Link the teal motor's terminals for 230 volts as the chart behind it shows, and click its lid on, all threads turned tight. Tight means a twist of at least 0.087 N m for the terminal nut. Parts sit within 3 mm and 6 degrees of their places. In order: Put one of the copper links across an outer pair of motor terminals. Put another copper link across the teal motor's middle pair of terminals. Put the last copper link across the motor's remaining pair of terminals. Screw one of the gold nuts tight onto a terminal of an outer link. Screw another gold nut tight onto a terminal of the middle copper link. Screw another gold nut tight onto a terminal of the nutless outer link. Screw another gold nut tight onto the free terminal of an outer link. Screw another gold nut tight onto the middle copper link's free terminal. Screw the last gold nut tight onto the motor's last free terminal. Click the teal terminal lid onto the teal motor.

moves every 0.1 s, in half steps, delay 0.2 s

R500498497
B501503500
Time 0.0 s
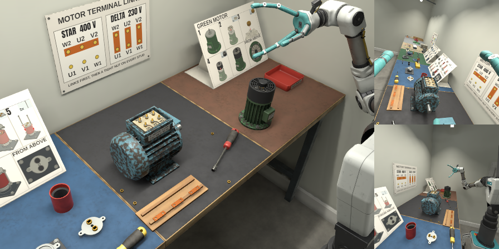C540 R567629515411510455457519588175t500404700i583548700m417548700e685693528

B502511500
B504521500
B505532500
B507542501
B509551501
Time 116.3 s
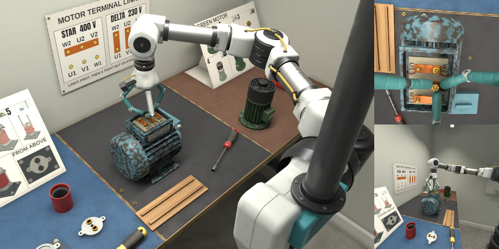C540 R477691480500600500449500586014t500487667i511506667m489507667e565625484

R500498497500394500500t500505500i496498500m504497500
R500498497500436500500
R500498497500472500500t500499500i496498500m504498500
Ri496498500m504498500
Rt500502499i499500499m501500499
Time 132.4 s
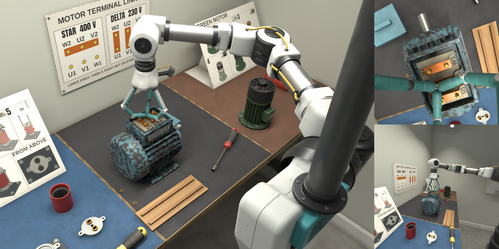C540 R477691479500600500490500401004t500492666i506505666m493505666e565623484

R496500499501546501500e500494500
R496500499501562501500
R496500499501568501500
R496500499501570501500
R496498499500568500500
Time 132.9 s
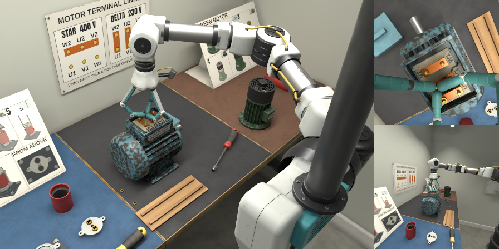C540 R477691479500600500464500407004t500492666i506504666m492505666e566622484

R496498499500554500500
R497498500500538500500
R497498500500526500500
R497498500500520500500
R497498500500520500500
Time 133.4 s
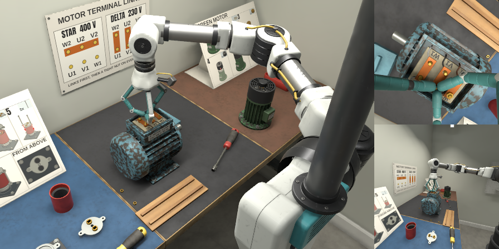C540 R477691479500600500430500429004t500492666i507504666m493505666e566622484

R497498500500520500500
R497498500500520500500
R497498500500520500500
R497498500500520500500
R497498500501520501500
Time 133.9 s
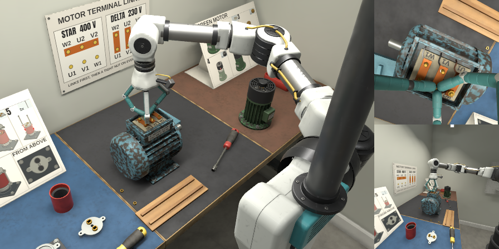C540 R477691479500600500420500441004t500492666i507504666m493505666e565622484

R497498500501520501500
R497498500500522500500
R497498500500522500500
R497498500500522500500
R499498499500520500500
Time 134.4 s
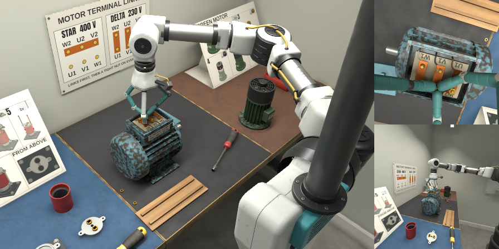C540 R477691479500600500411500454004t500492666i507504666m493505666e566622484

R499498499500520500500
R499500499500520500500i481489487m519489487
R499500499500520500500
R499500499500522500500
R499500499500520500500
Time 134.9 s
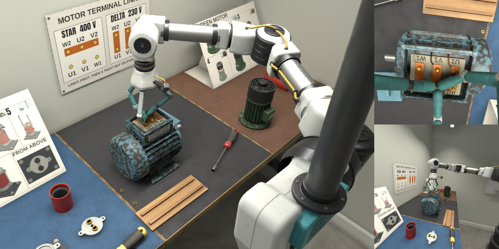C540 R477691479500600500405500468004t500492666i508504666m494506667e566622484

R499500499500514500500
Ri479491487m517488488
R499500496
hold
hold
